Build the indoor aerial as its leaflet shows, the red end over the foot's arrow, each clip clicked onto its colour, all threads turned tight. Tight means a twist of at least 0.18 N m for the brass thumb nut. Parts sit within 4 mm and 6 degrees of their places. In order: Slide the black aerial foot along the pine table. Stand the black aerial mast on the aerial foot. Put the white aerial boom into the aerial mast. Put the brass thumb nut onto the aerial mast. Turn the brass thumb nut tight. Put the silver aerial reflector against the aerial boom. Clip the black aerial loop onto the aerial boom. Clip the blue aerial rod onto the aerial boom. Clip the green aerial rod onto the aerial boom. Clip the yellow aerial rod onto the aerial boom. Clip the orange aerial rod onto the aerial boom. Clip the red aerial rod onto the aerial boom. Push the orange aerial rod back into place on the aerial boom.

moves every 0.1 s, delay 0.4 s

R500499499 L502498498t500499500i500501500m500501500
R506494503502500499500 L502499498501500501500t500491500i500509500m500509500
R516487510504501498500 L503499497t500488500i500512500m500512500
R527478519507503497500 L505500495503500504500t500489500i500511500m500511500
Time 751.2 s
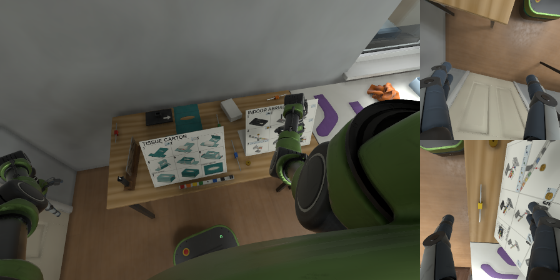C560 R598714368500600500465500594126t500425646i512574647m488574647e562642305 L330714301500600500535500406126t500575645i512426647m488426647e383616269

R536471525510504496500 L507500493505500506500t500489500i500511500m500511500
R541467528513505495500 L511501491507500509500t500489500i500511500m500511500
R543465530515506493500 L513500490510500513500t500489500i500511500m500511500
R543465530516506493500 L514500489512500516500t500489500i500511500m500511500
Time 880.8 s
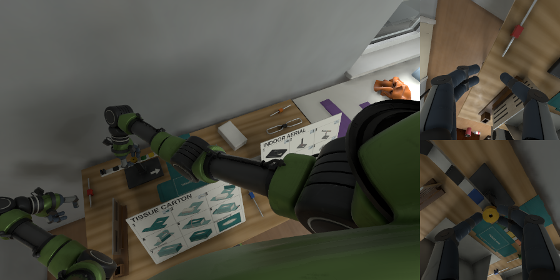C560 R415693336500600500521500598025t500479645i512520647m488521647e490624302 L356704285500600500573500568036t500527645i512474646m488474646e421652233

R501498499500563501500t500506499i500492498m500495499
R501499499500563501500i500493498
R500499499500559501500t500506498i500494498m500496499
R500498499500542501500t500503499i500498499m500499499
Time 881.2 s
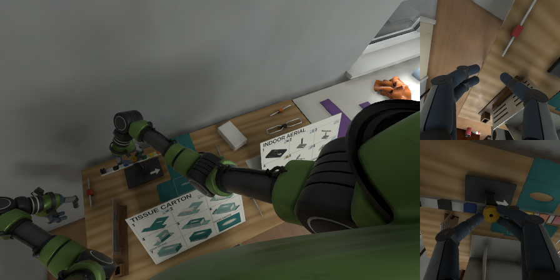C560 R415693336501600500583499555021t500481644i512519646m488518646e500636295 L356704285500600500573500568036t500527645i512474646m488474646e420652233

R500498499501519501500t500500499i500501500m500501500
R501497499500488500500t500498500i500502500m500502500
R501497499500463500500t500497500i500503500m500503500
R502497499500447500500t500498500
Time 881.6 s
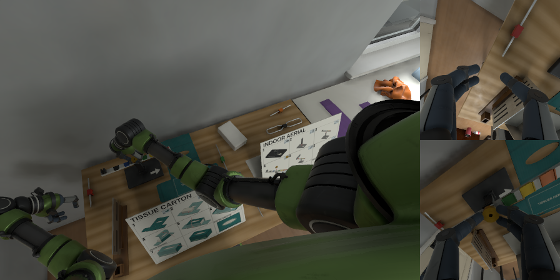C560 R415693336501600500599499487022t500480645i512519646m488518646e505642287 L356704285500600500573500568036t500527645i512474646m488474646e420652234

R501498499500440501500i500503500m500502500
R501497499500437501500m500502500
R501498499499437501500i500501500
R501498499499437501500
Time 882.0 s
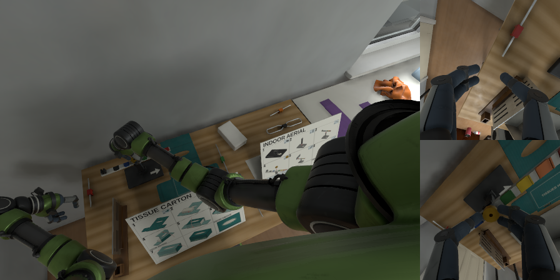C560 R415692336501600500599499485026t500478645i512521646m488520646e505642287 L356704285500600500573500568036t500527645i512474646m488474646e420652234

R501499499499437501500
R501499499499437501500t500499500
R501499499499440501500t500502501i500496500m500497501
R501500498499457500500t500503501i500495500m500496501
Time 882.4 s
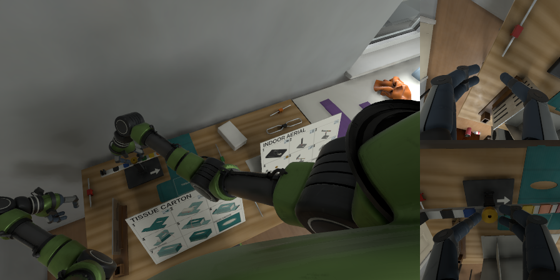C560 R415692336501600501585499552030t500477645i512524647m488523646e500636294 L356704285500600500573500568036t500527645i512474646m488474646e420652233

R502500498500480500500t500504500i500495500m500496500
R502500499500512500500i500498499
R502500499500538500500t500507498i500495499m500495499
R502500500500554500500t500511496i500492497m500492497
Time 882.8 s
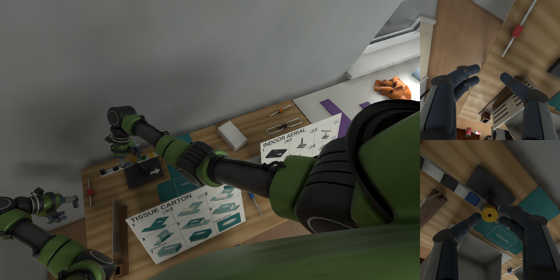C560 R415693336500600500530500595030t500476645i512523647m488523646e490625302 L356704285500600500573500568036t500527645i512474646m488474646e420652233

R501499499500561500500t500512495i500491497m500490496
R501499499500563501500t500512496i500492498m500489497
R501499499500563501500m500489497
R501498499500563501500
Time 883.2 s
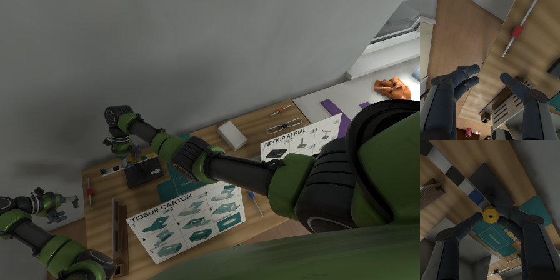C560 R415693336500600500528500596023t500479645i512519646m488520647e490624302 L356704285500600500573500568036t500527645i512474646m488474646e420652233

R501499499500563501500
R501499499500563501500
R501499499500560501500t500508497i500494498m500492497
R500498499501543502500t500503499i500498499m500497499
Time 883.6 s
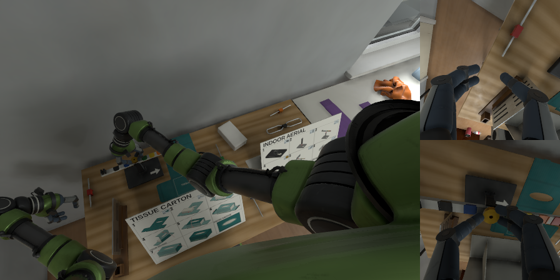C560 R415693336501600500583499555020t500481645i512517646m488519647e500636294 L356704285500600500573500568036t500527645i512474646m488474646e420652233

Rt500499500i500501500m500501500
Rt500498500i500502500m500502500
R501499500500502500500t500497500i500504500m500503500
Rt500497500i500504500m500503500
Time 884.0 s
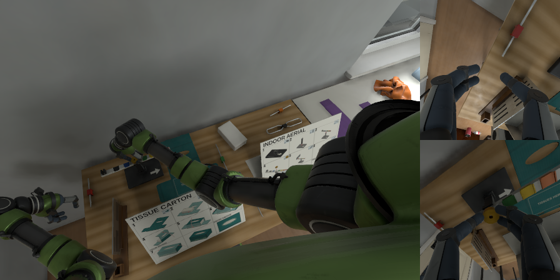C560 R415693336501600500600499496020t500481645i512517646m488519647e505642287 L356704285500600500573500568036t500527645i512474646m488474646e420652234

Rm500503500
R501499499t500498500i500503500
hold
Rt500498500i500502500
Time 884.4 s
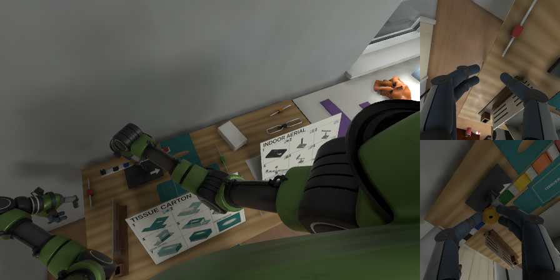C560 R415693336500600500595501467024t500479645i512519646m488521647e506643285 L356704285500600500573500568036t500527645i512474646m488474646e420652234

hold
hold
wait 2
R502498499500496500500
R502498499500480500500
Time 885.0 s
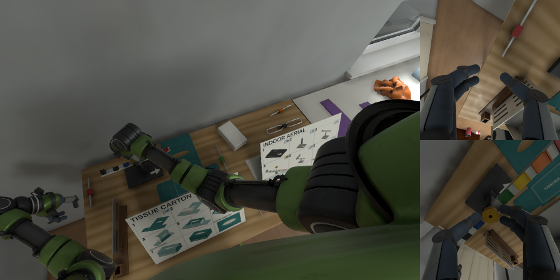C560 R415693336500600500595500467033t500474645i512524646m488525647e506642285 L356704285500600500573500568036t500527645i512474646m488474646e420652234

R502497499500460500500
R501497500500446500500
R501498500500439501500
R500498500500438501500
R501498499500437501500
R501498499499437501500
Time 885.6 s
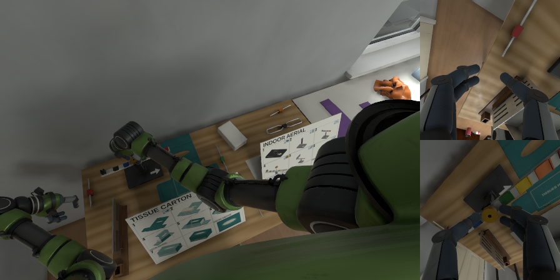C560 R415693336500600500598500478033t500474645i512524646m488525647e505642287 L356704285500600500573500568036t500527645i512474646m488474646e420652234

R501498499499437501500
R501499499499437500500
R501500499499440500500t500503501i500497501m500495500
R501500498499457500500t500504501i500496501
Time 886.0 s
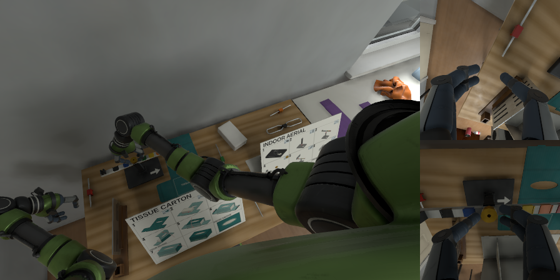C560 R415692336501600501585499552033t500474645i512524646m488525647e500636294 L356704285500600500573500568036t500527645i512474646m488474646e420652233

R501500498499481500500t500504500i500495500m500495500
R502500499500512500500i500498499m500498499
R502500499500537500500t500506498i500495499m500495499
R502500499500554500500t500511497i500492498m500492498
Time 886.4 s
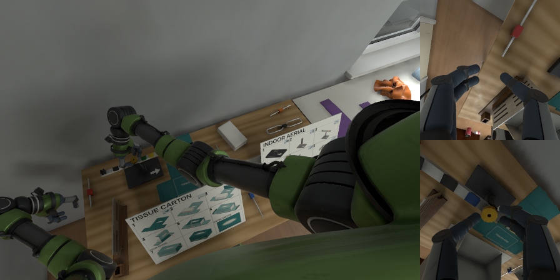C560 R415693336500600501538499592033t500474645i512524646m488525647e490625302 L356704285500600500573500568036t500527645i512474646m488474646e420652233

R502499499500561501500t500513495i500490497m500490497
R501499499500563501500m500490497
R501499499500563501500t500511496i500491497m500490497
R501499499500563501500
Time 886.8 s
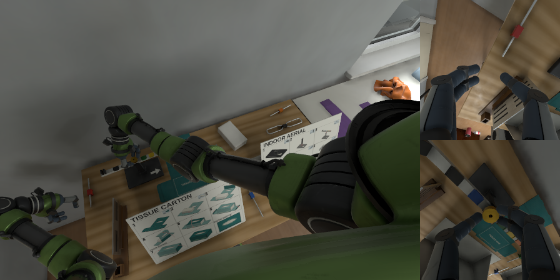C560 R415693336500600500522500598025t500478645i512520646m488520646e490624302 L356704285500600500573500568036t500527645i512474646m488474646e421652233

R501498499500563501500
R501498499500563501500
R501498499500559501500t500508498i500493498m500492498
R500498499500542501500t500503499i500498499m500497499
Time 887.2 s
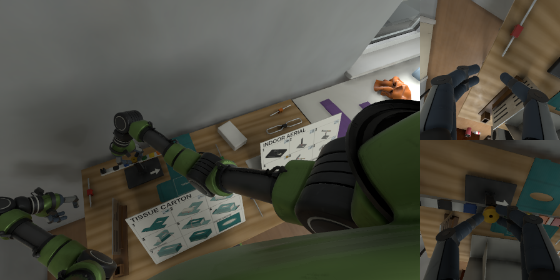C560 R415693336501600500578499562020t500481644i512518646m488518646e499636295 L356704285500600500573500568036t500527645i512474646m488474646e420652233

R500498499501520501500t500499500i500501500m500501500
R501497499501488501500t500498500i500502500m500502500
R501497499500463500500t500497500i500503500m500503500
R501497499500446500500t500497500i500503500m500503500
